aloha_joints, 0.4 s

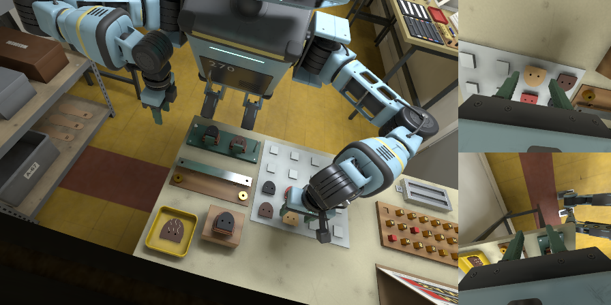R joints 135 46 -90 132 -78 91 -4, 374 -167 110, 0 0 -100, -100 0 0, 46. L joints 123 50 -90 98 90 -91 47, 542 287 46, -1 2 -100, 0 -100 -2, 61. Torso joints 326. Base. Camera 794 61 650, -55 0 -84, -23 96 15
[2.144, 0.877, -1.576, 1.702, 1.567, -1.588, 0.827, 0.56, 2.351, 0.805, -1.567, 2.304, -1.354, 1.592, -0.072, 0.41, 0.326, 0.000, 0.000, 0.000]

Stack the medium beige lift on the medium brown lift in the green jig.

[2.137, 0.879, -1.578, 1.710, 1.560, -1.581, 0.832, 0.56, 2.351, 0.805, -1.567, 2.304, -1.354, 1.592, -0.072, 0.41, 0.326, 0.000, 0.000, 0.000]
